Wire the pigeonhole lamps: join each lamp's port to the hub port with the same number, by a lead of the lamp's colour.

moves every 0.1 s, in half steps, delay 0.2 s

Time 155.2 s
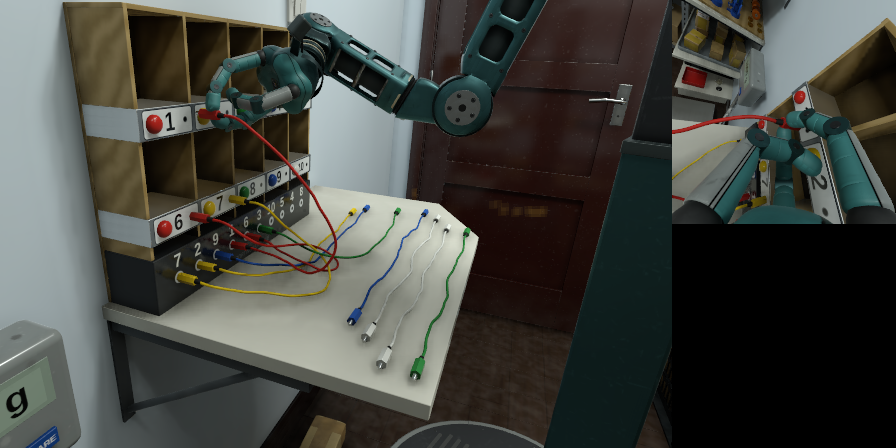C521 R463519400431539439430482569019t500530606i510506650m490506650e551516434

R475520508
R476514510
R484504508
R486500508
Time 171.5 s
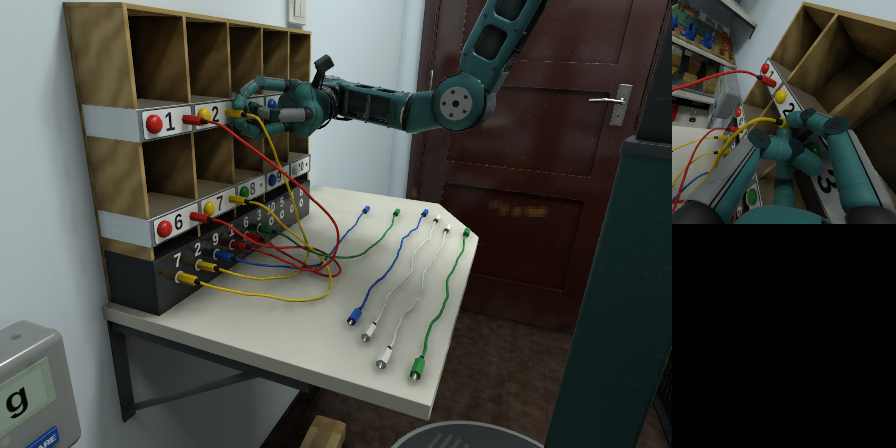C521 R465522426424504435435490575020t500530606i511506650m490506650e553516443

R480502513
R482500509
R490500506
R498500501
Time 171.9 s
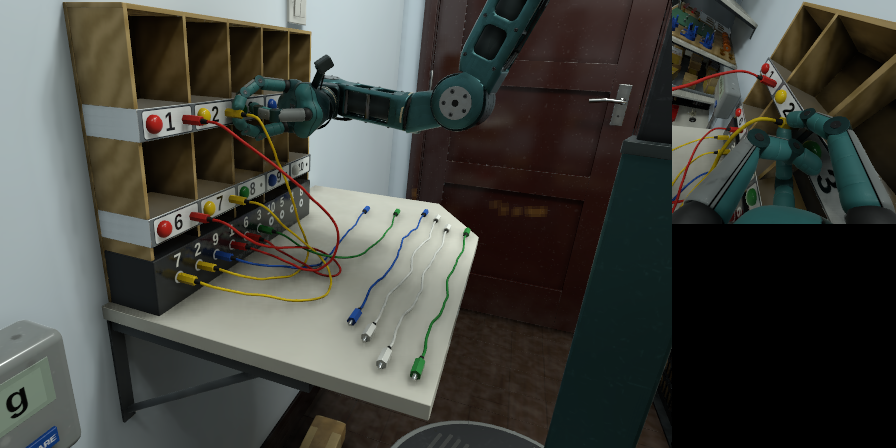C521 R465522426424504435435490575019t500530607i511506650m490506650e553515443

R500500500
hold
hold
Ri511506498m489506498
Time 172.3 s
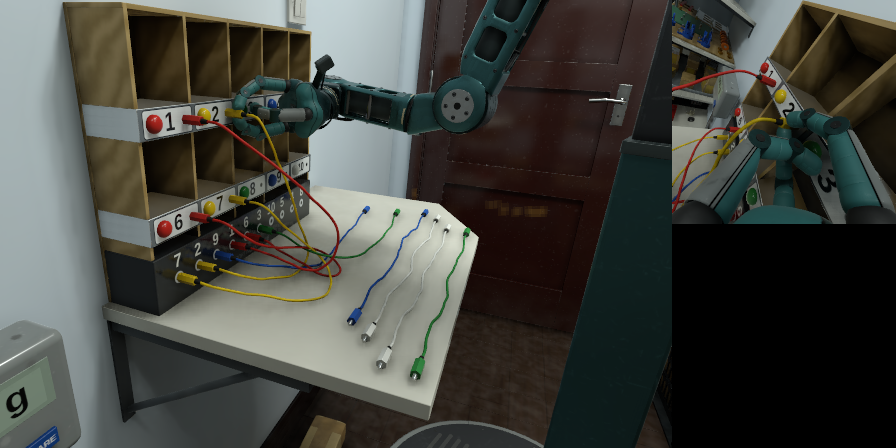C521 R465522425423505436436490576020t500530606i511506650m490506650e554516442

hold
Ri510506498
Ri508504502m492505502
Ri500500503m499500503
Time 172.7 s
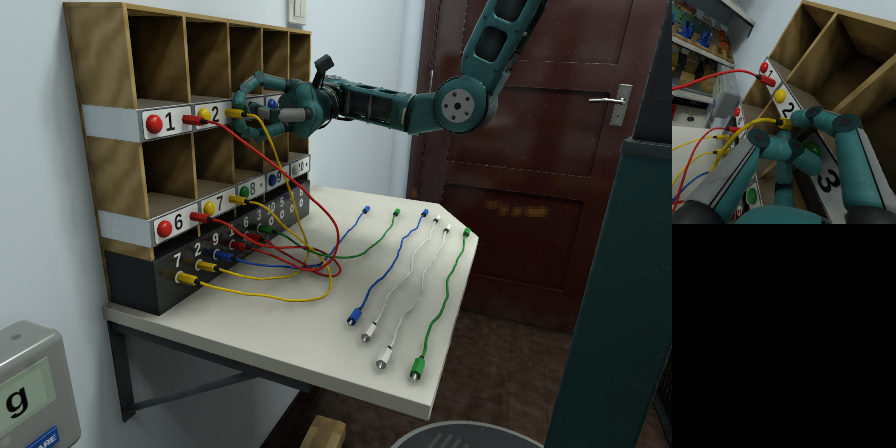C521 R464522426423505436436490576030t500530606i518510648m483510648e555516442

Ri497498504m503498503
Rm504497502
Ri497498502m503498501
Rm502499501
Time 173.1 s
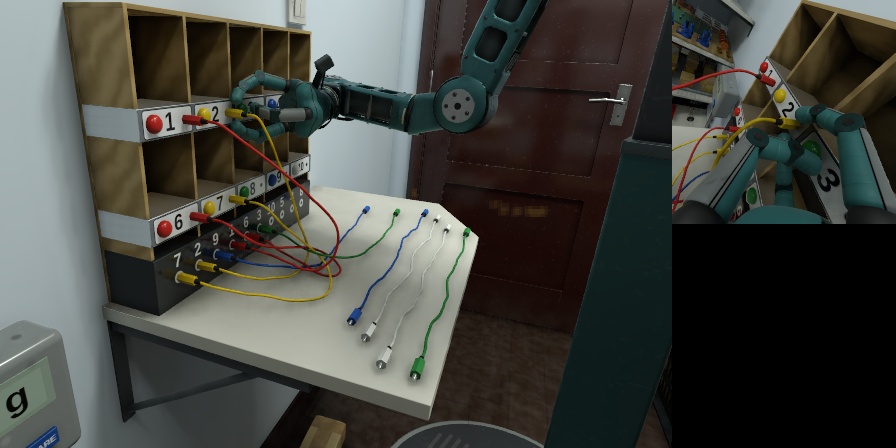C521 R465522426423505437436490576034t500530606i520511651m480511651e555516442

hold
hold
hold
R515500491496502493500
R529500482494502487500
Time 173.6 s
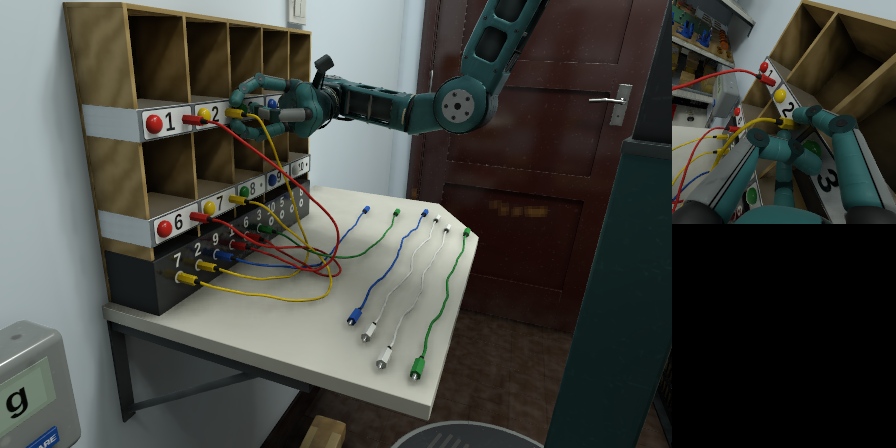C521 R465522426423505437436490576030t500530607i518510653m483510652e555516442

R522498486496500490500
hold
hold
R498502501
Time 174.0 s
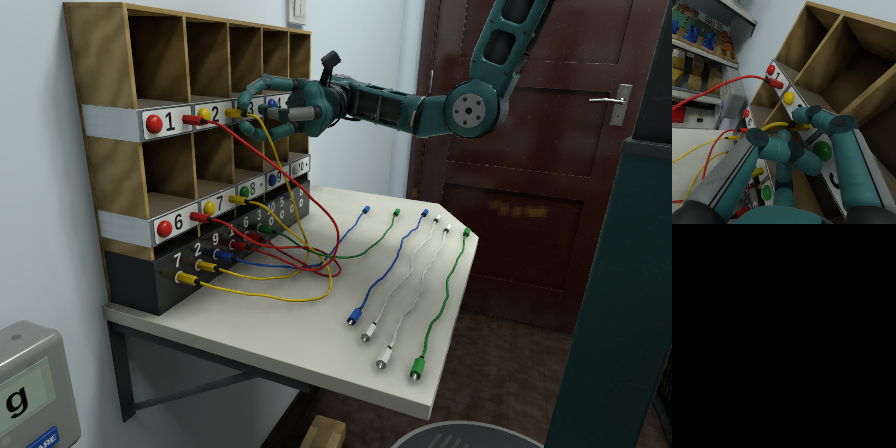C521 R468522423423508437437495577030t500530606i518510653m483510652e559518440

hold
hold
Ri483490493m517490493
Ri478488487m522488487
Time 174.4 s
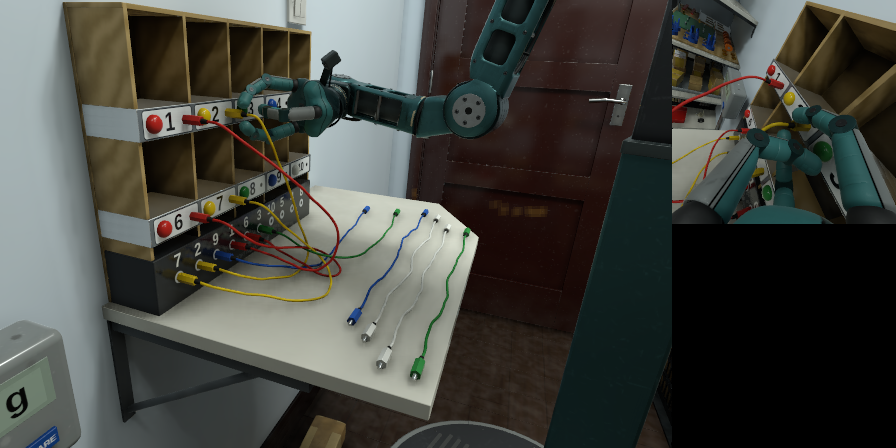C521 R468522423423508437436496577030t500530606i518510653m483510652e559518440

Ri479488486m521488486
Ri480488484m520488484
Rm520488484
R503500501i480489484
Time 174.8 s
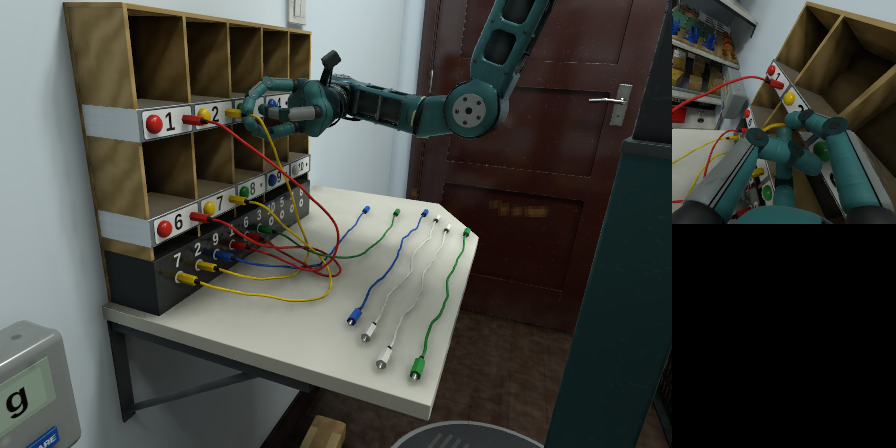C521 R468522423423508437436496577016t500530606i509505649m492505649e559518440

hold
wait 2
R498500501
R493500504
R491498505
